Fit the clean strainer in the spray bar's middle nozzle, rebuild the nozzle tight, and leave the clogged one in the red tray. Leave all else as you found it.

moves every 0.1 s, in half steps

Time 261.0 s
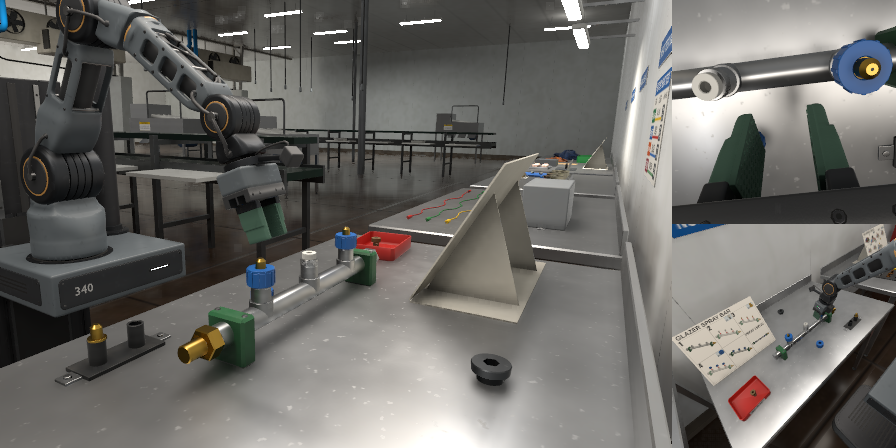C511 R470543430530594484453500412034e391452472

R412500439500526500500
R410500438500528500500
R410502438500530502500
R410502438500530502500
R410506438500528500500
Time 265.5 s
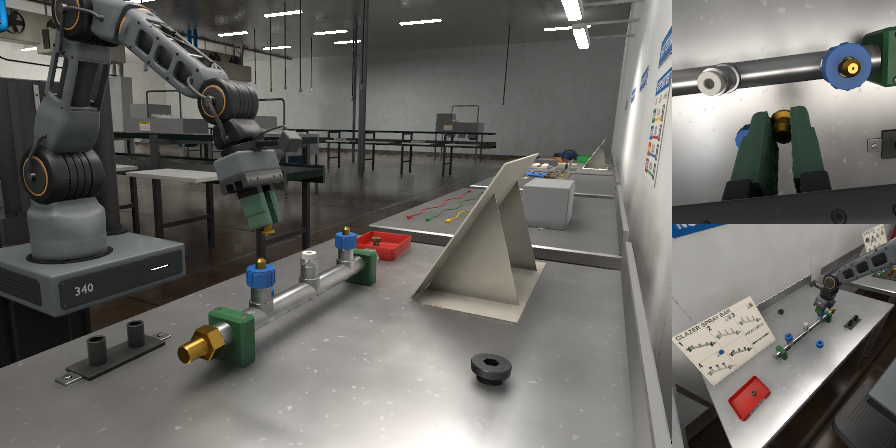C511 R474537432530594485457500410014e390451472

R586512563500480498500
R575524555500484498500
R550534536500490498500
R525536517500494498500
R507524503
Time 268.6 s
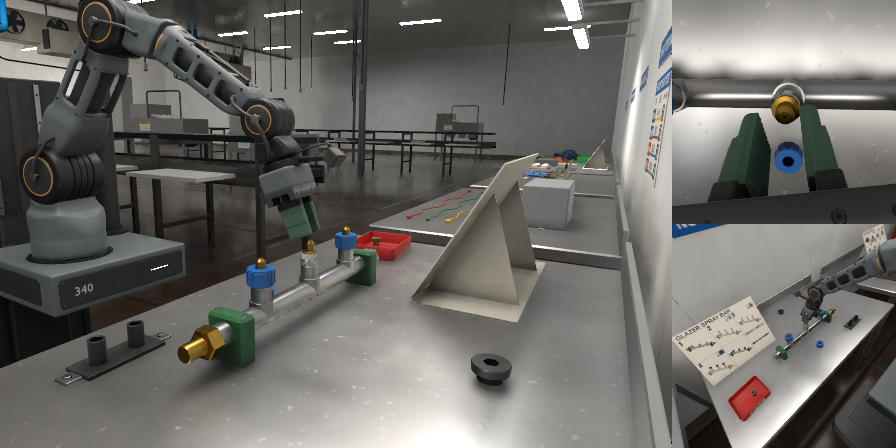C511 R486543443531595489467500406030e401456473

R456486526504498511500
R447500531505498515500
R447518531505498517500
R452540528507498520500
R457562524508498522500
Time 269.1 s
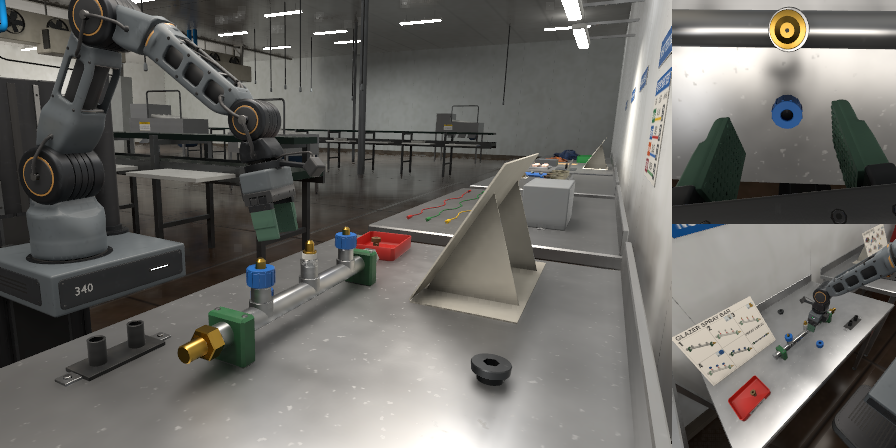C511 R473547451517598494468500405066e396453476

R459578521510498524500
R466584518508498524500
R473576515507498520500
R484558511504498513500
R491536504
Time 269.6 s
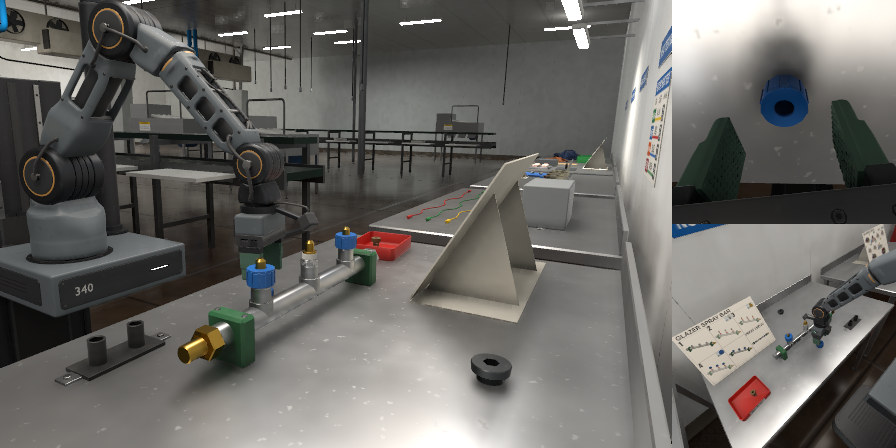C511 R466565455501600500470500405066e405458474

R496516501502500502500
hold
hold
R500514500
R500528500500500500487
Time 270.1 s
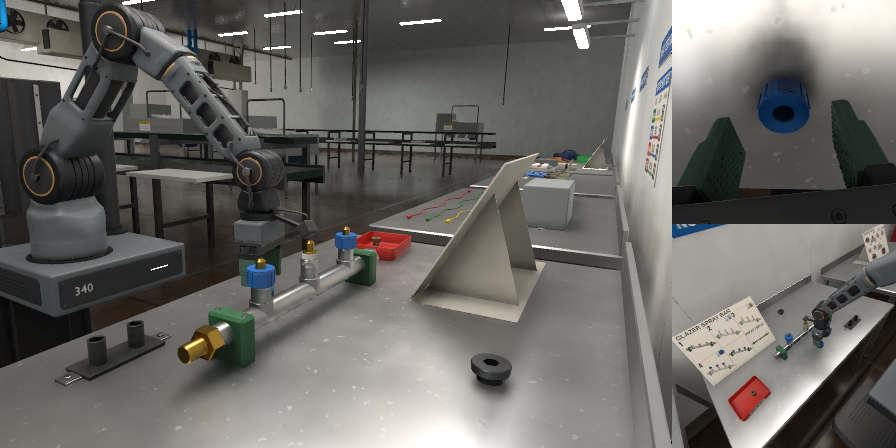C511 R465568455500600500470500405066e406460473

R498538502
R498540502
R500534500
R500524500
R500512500
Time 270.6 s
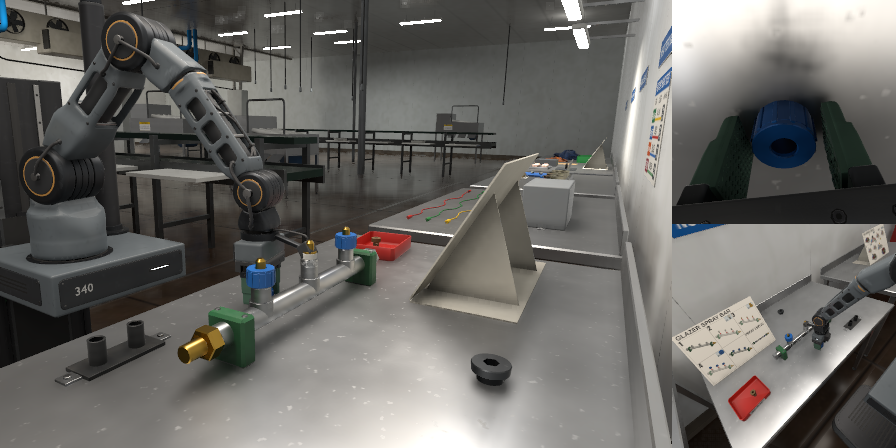C511 R465577455500600500470500405053e411464472

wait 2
R500500500500500500460
R500500500500500500460
R500500500500500500460
hold
R500500500500500500460
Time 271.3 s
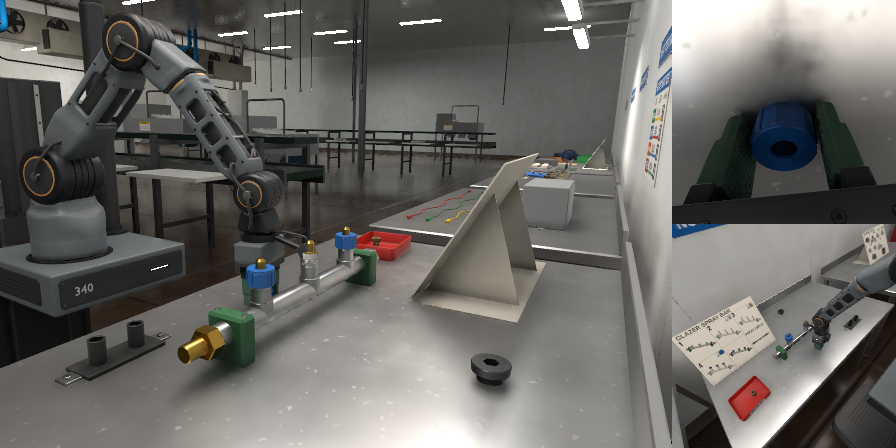C511 R465577455500600500470500405042e411464472

R500500500500500500460
R500500500500500500490
R500500500500500500490
R500500500500500500490
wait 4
R500480498
R500456498500496500500
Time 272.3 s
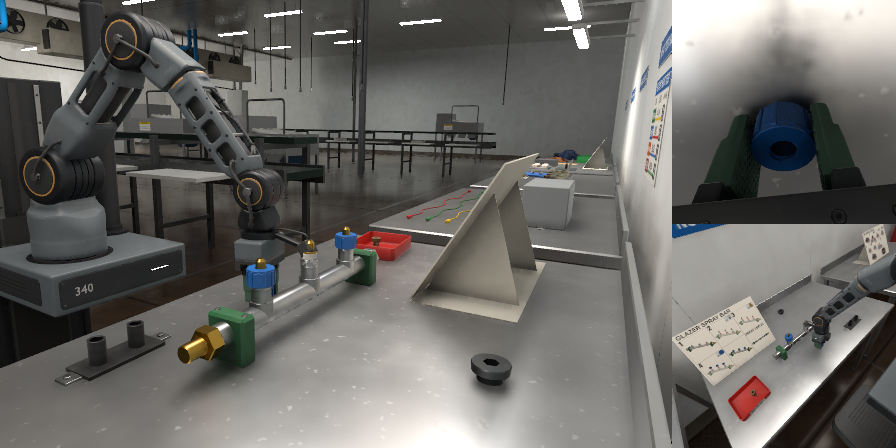C511 R465574455500600500470500405039e411463472

R500428498498480500500
R502414498498460500500
R504416499500432500500
R507430497500410502500
R509444496500398502500
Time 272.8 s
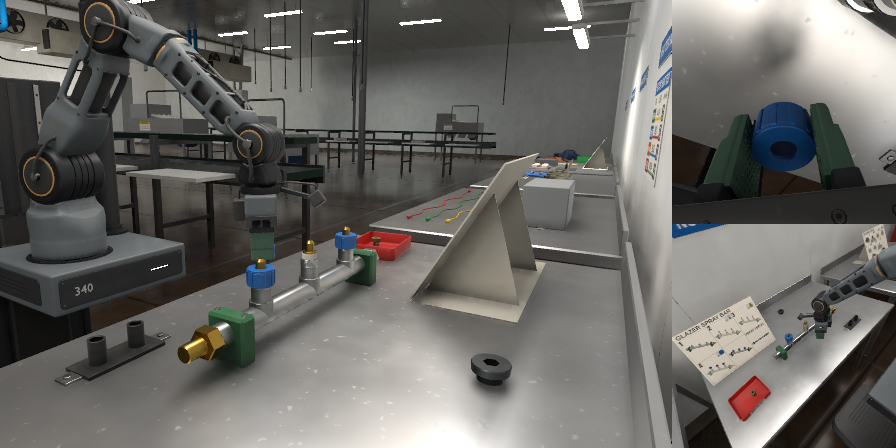C511 R466555454500600500525500403039e401456475

R509452494498394502500
R509458494498392500500
R511460494498394500500
R514462492500394502500
R518464489500394502500
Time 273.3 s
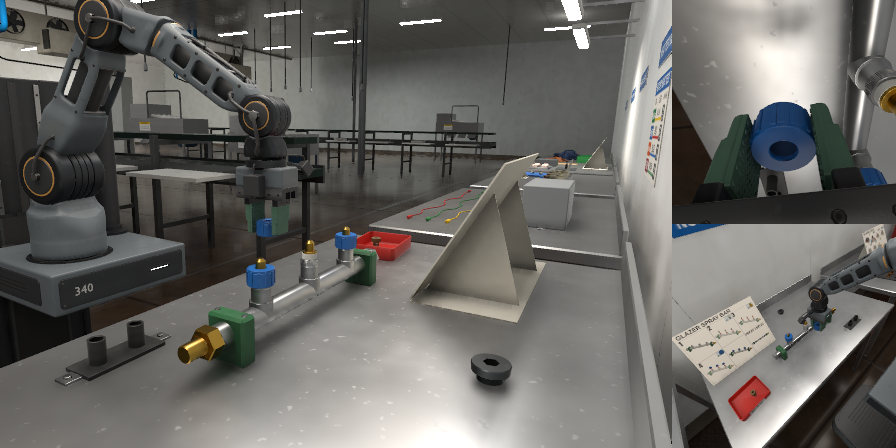C511 R469544453500600500594500465039e398454475

R523468486500392500500
R528472483498394500500
R537480478498394500500
R546490474498396500500
R557500468500400500500
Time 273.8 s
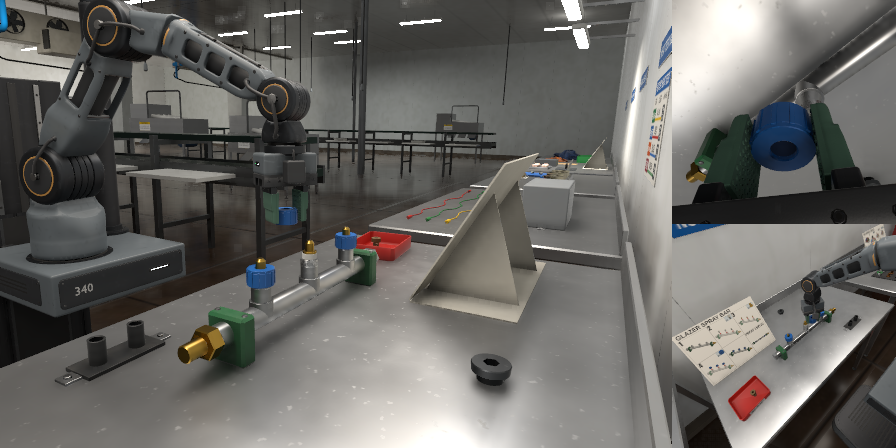C511 R479538447500600500583500556039e403457473

R561508467500410500500
R550518473498436500500
R530522483498464500500
R512514492
R505506497
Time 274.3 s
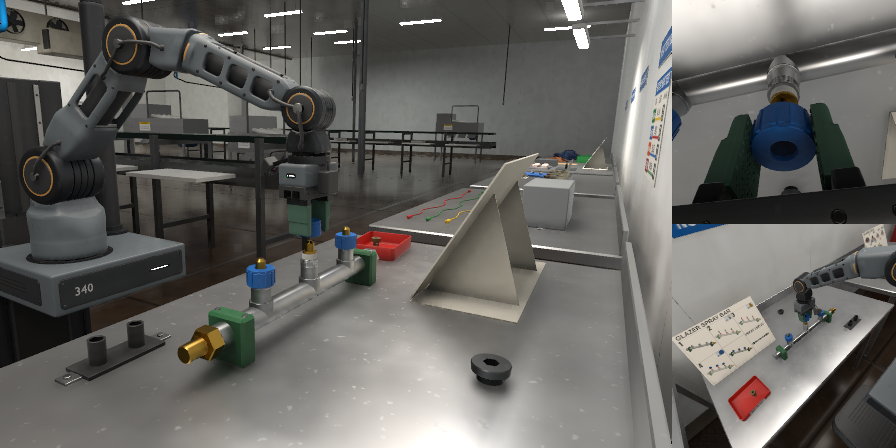C511 R488542442500600500554500584039e412465469

hold
hold
R500512500
R502524498
R502532498
R500532500
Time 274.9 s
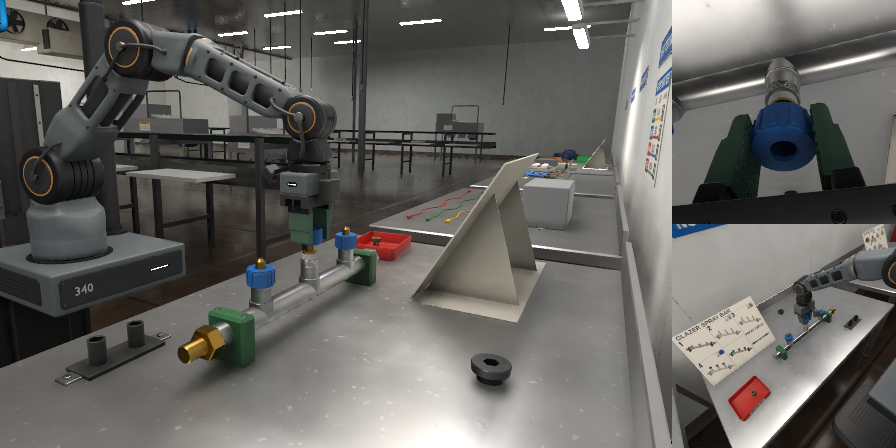C511 R488546442500600500554500584039e414467468

R500528500
R500524500
R500522500
R500518500500502500500
R500510500500522500500
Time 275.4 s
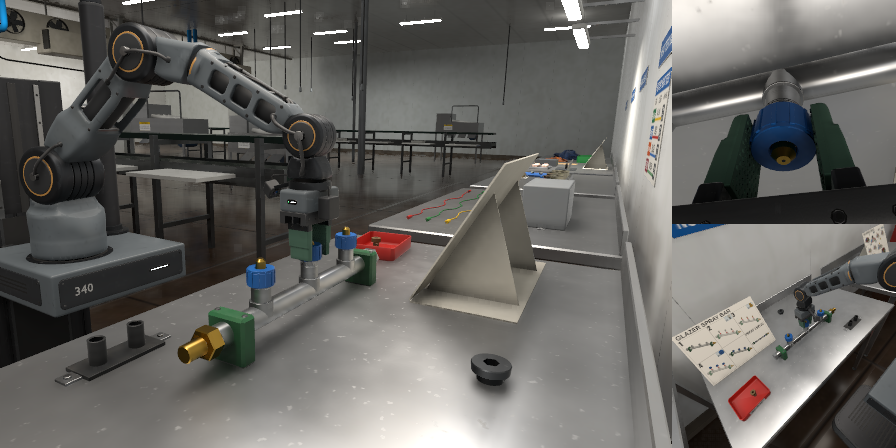C511 R488553442500600500554500584039e416469468

R500502500500548498500
R500502498500578498500
R500502498500602498500
R500502500502614498500
R500502500502616498500
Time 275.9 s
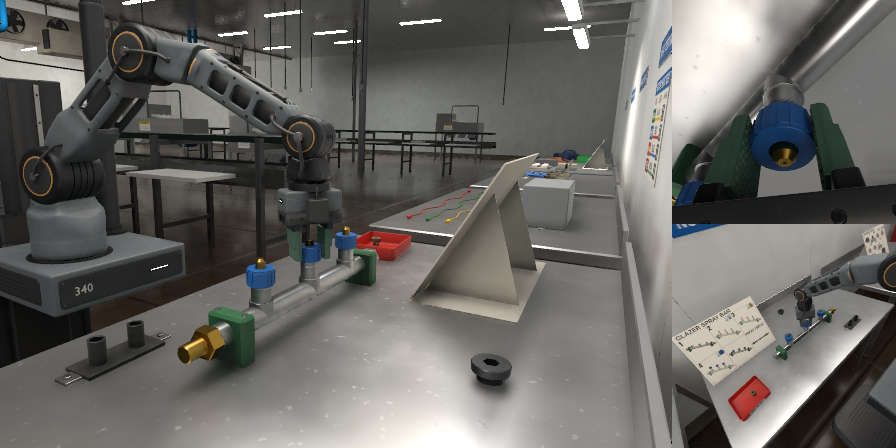C511 R488553442499600500596501528039e416469468

R500502500502616498500
R500502500502618498500
R500502502501618496500
R500502502501616496500
R500502502501616496500
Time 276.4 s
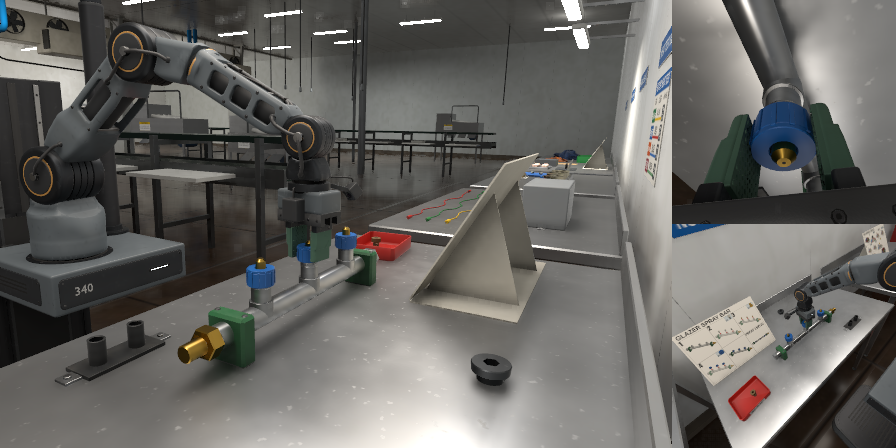C511 R487553442499600500572501431039e415468468

R500502502501616496500
R500502502500616498500
R500502502500616498500
R500502502500616498500
R502502502500616498500
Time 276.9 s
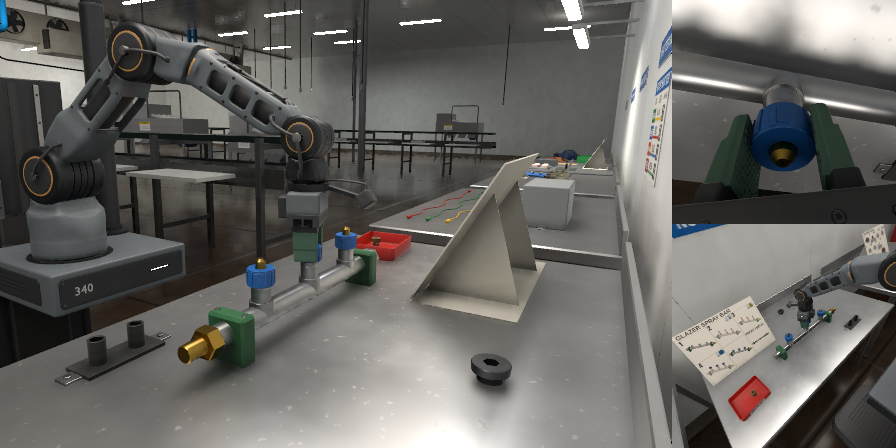C511 R487553442499600500477500403039e415468468

R502502502500616498500
R502502502500616498500
R502502502500616498500
R502502502500616498500
R504502503500616498500
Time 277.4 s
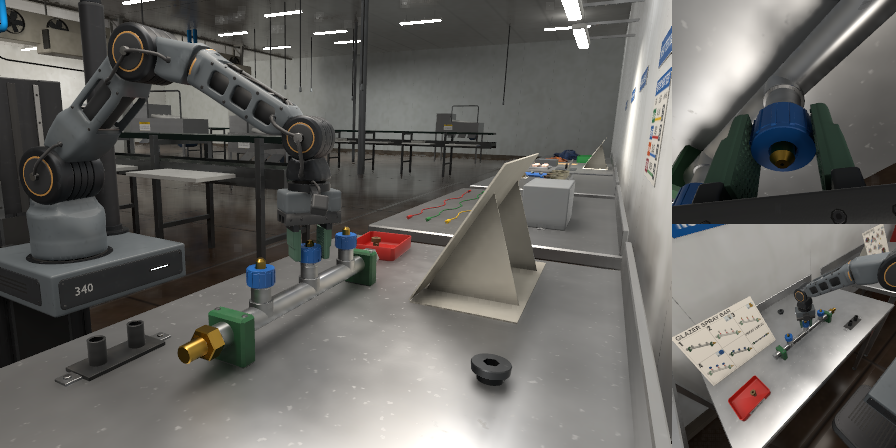C511 R488553442499600500404499472039e415468468

R504502503500614498500
R504502501501614496500
R504502501501616496500
R504502501501616496500
R504502501501616496500
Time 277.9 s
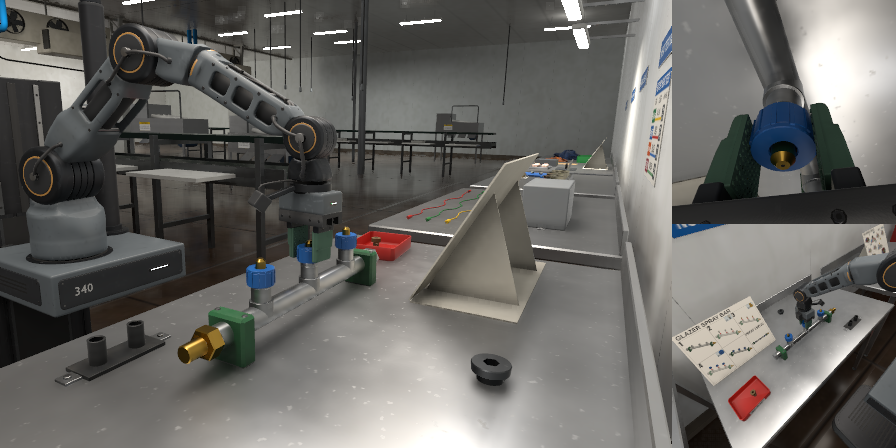C511 R488553442499600500427499568039e416469468

R502502498501616496500
R502502498501612496510
R502502498500592498500
R502502500498562498500
R502500500498514498500
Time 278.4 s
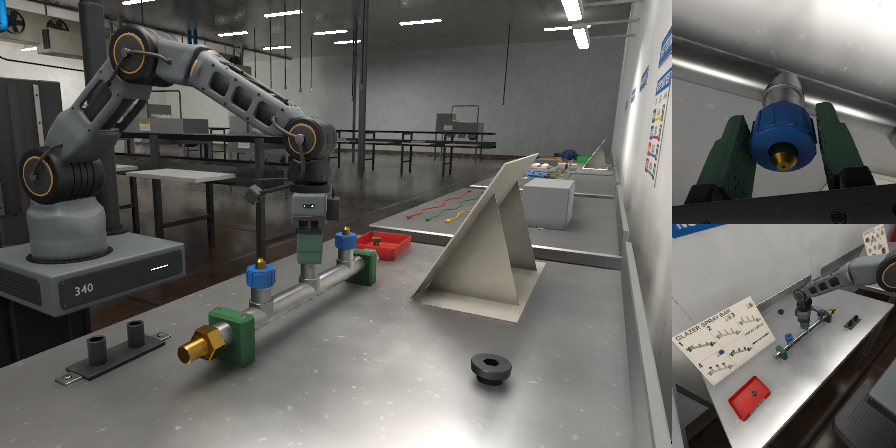C511 R488554442499600500505500600049e416469468

R498496500500466498500
R498494500500424500500
R498496500498398500500
R500496500498386500500
R498498500500384502500
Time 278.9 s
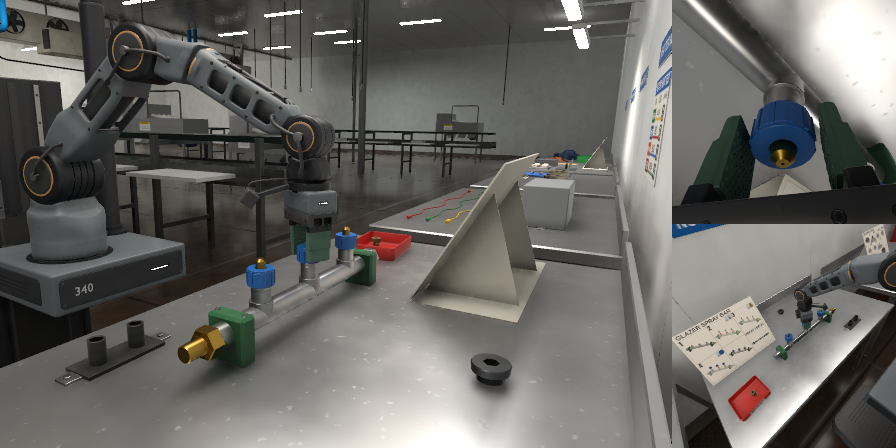C511 R488553442500600500442500582049e415468468

R498500500500384502500
R500500500498386500500
R500500500498386500500
R500500500500384502500
R500502500500384502500
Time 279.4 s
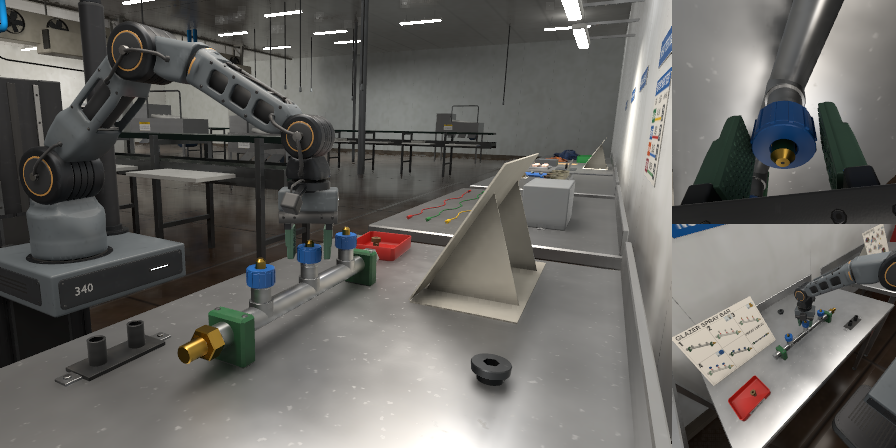C511 R488553442500600500400500491049e415468468

R500500500500386500500
R500498500498386500500
R500500500498386500500
R500500500498384502500
R500500500500384502500
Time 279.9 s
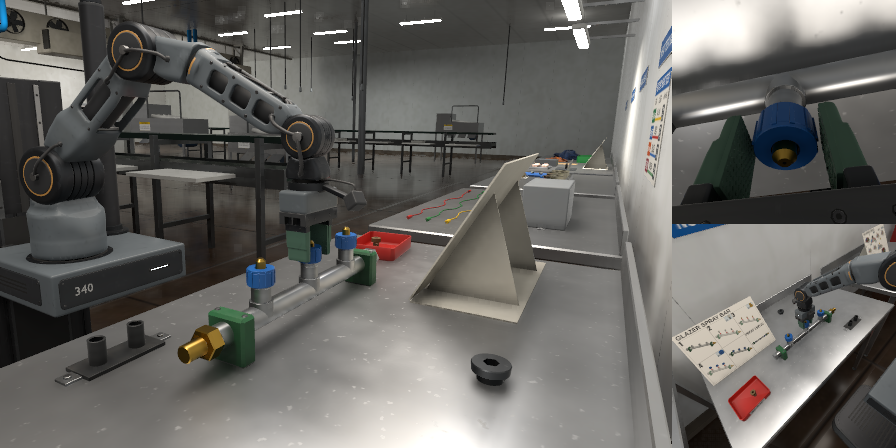C511 R488553442500600500457500410049e415468468

R500500500500384502500
R500500500500386500500
R500500500498386500500
R500500500498384500500
R500500500498384502500
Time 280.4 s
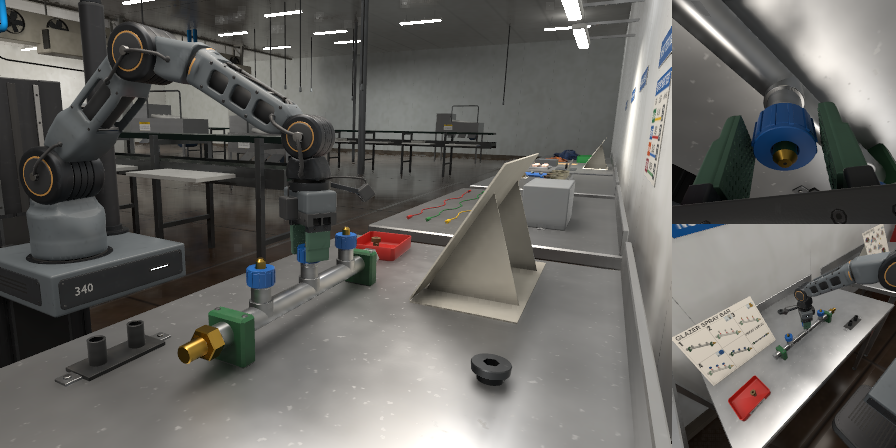C511 R488553442500600500557500418049e415468468

R500500500498386502500
R500500500500386500500
R500500500500384500500
R500500498498384500500
R500500500498384500500
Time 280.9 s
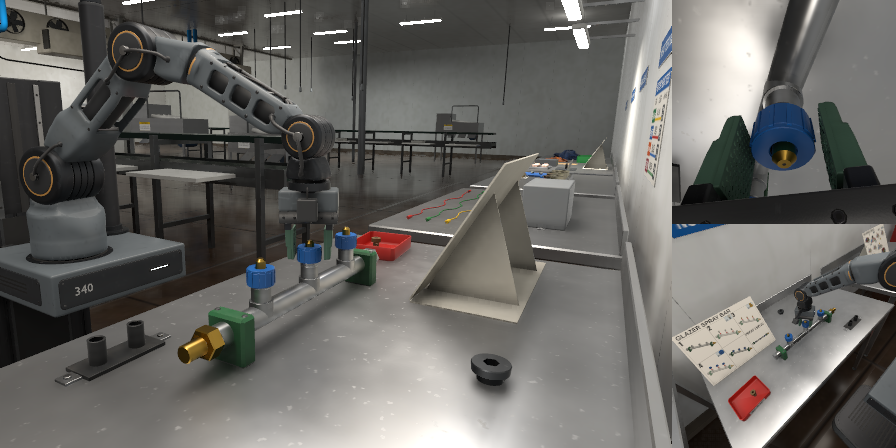C511 R488553442500600500600500507049e415468468

R500500500500386502500
R498500500500390502460
R500500500498408500460
R500498500498432500460
R500498500500464500500
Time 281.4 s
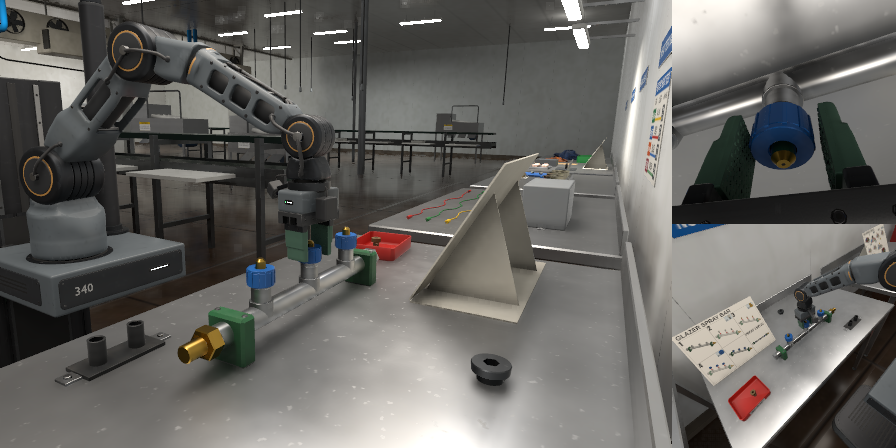C511 R488552442500600500558500581044e415468468

R500500500500488500460
R500500500500498500490
R500500500500500500490
R500500500500500500490
hold
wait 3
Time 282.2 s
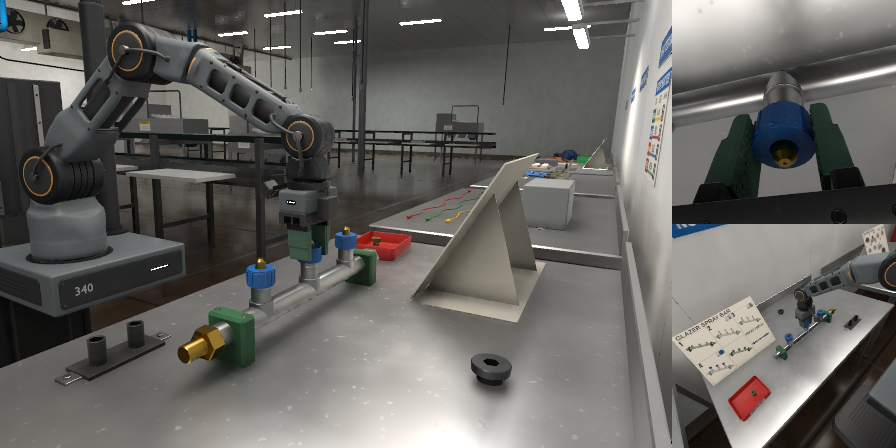C511 R488552442500600500554500584038e415468468

R502502500500524500500
R502502500502550500500
R502502500502580498500
R502502500502602498500
R502502500502614498500
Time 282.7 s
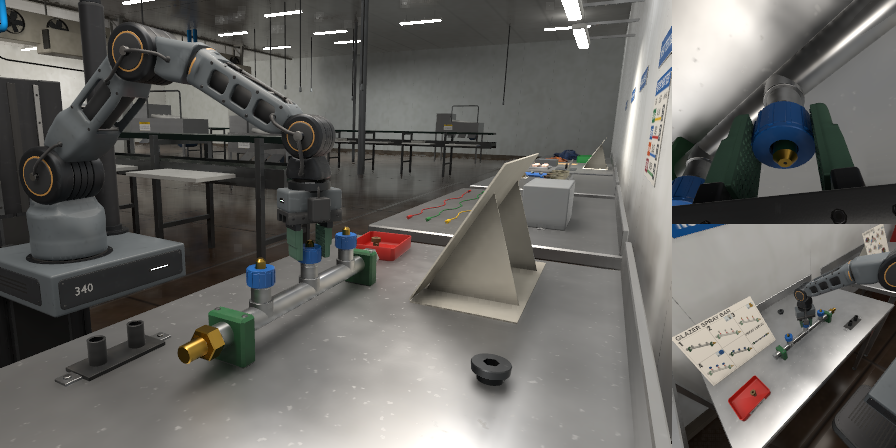C511 R488552442499600500593501537038e415468468

R502502500502616498500
R502502500502616498500
R502502500503614496500
R502502500501614496500
R502502500501616496500
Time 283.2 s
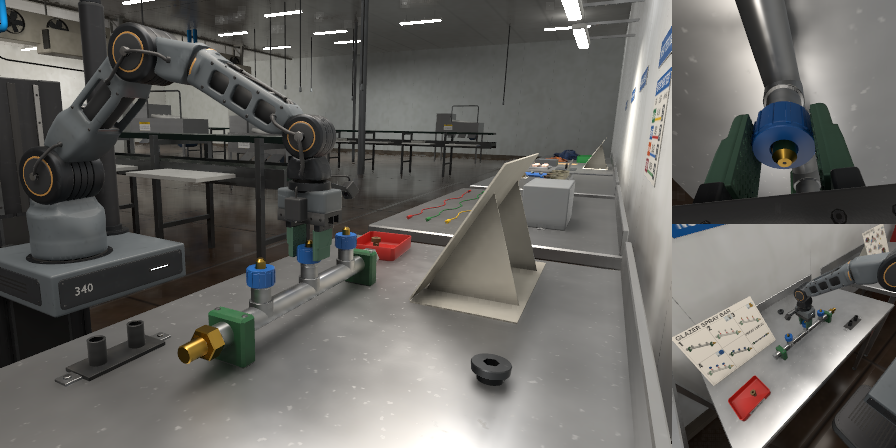C511 R488553442499600500579501439038e416469468

R502502500501616496500
R502502500500616498500
R502502500500616498500
R502502500500616498500
R502502500500616498500
